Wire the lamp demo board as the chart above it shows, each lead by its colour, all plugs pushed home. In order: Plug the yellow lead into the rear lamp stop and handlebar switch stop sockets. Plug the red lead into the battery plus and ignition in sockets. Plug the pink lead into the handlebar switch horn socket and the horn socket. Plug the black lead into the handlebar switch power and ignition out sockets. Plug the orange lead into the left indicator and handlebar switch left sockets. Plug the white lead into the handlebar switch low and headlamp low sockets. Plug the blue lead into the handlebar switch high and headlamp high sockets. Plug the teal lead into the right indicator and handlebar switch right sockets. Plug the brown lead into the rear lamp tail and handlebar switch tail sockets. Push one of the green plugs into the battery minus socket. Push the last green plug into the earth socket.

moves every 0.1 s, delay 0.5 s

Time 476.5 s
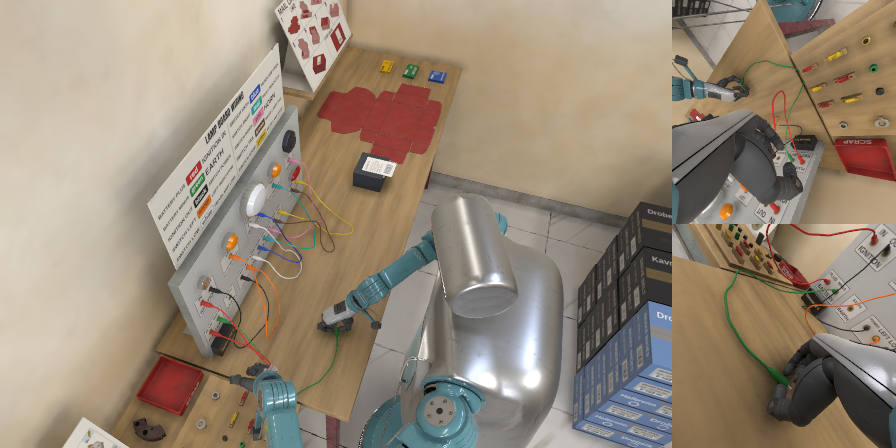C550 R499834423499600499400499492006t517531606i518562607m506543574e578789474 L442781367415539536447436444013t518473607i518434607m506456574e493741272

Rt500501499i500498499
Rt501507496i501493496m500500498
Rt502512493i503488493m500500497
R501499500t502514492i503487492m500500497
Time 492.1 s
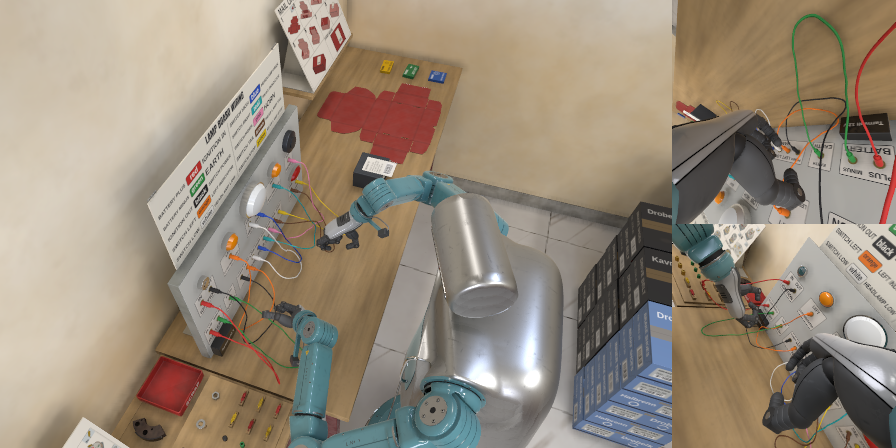C550 R501774454500600500401500490024t517520607i517574607m506543574e572760501 L454788410409517537462432437025t516480606i516425607m506456574e486765306

L502486477497500495500
L500492488
hold
hold
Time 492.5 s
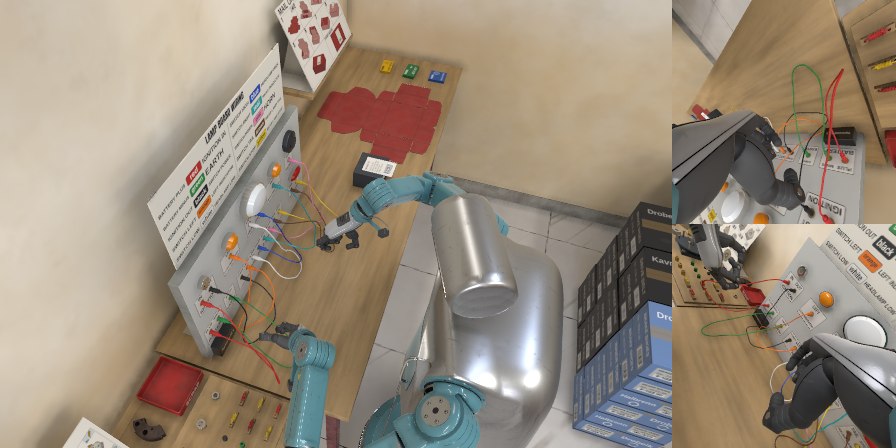C550 R501774454500600500401500490024t517520607i517574607m506543574e572760501 L458776389413532537452435442025t516480606i516425607m506456574e486751288

L500500500
hold
L500500500
hold
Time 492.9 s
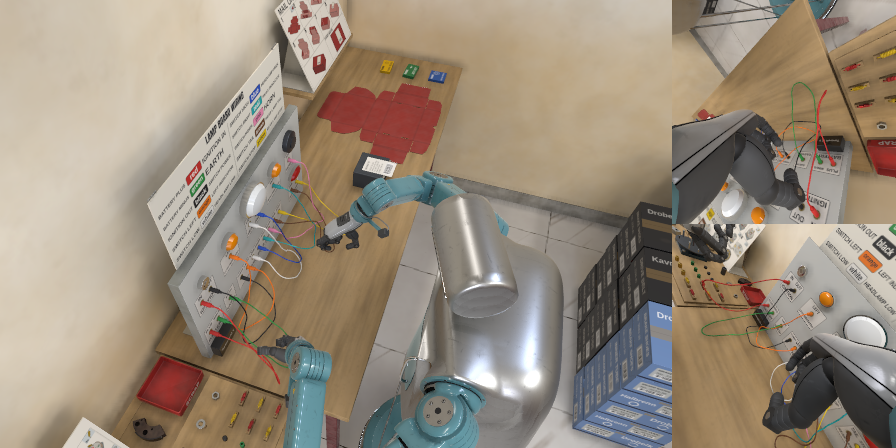C550 R501774454500600500401500490024t517520607i517574607m506543574e572760501 L459772380415538536447436444025t516480606i516425607m506456574e487747282

hold
hold
hold
hold
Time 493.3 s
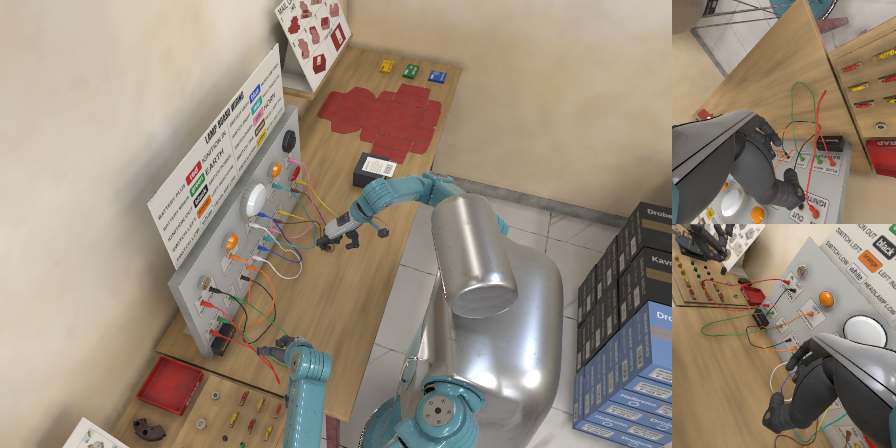C550 R501774454500600500401500490024t517520607i517574607m506543574e572760501 L459771380415538536447436444025t516480606i516425607m506456574e487747282

hold
hold
hold
hold
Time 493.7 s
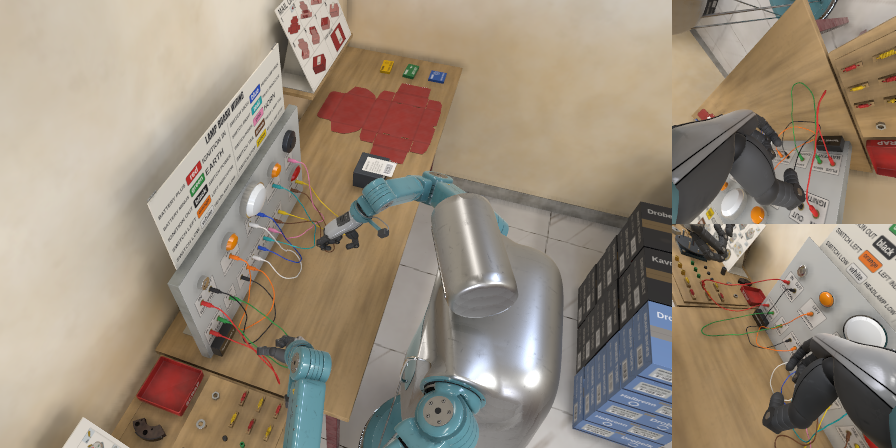C550 R501774454500600500401500490024t517520607i517574607m506543574e572760501 L459772380415538536447436444025t516480606i516425607m506456574e487747282

done
